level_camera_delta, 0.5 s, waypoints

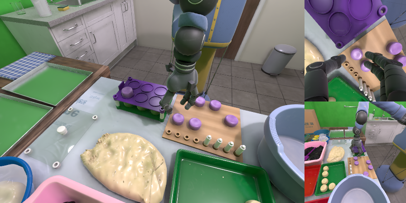R 92 419 371, 0 100 0, 88 0 48, 53, tips 0 -38 176, 15 37 178, -15 37 178. Camera 520, -2 72 69, 100 2 0

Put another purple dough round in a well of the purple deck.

R509552494499495499501t500501500i500500500m500500500
